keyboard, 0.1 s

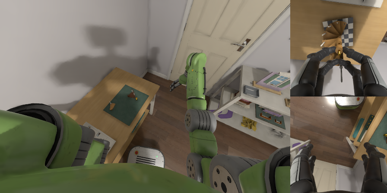R 266 586 430, 0 100 0, -99 0 17, 126, tips 18 -74 147, 18 74 147, -18 74 147, -18 -74 147. L -658 679 76, -9 99 5, -43 1 -90, 11, tips 19 15 146, 18 -13 146, -18 -5 145, -18 6 145. Base. Camera 863, 0 85 53, 100 0 0

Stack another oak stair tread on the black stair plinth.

L> f6 s1 q2 x11
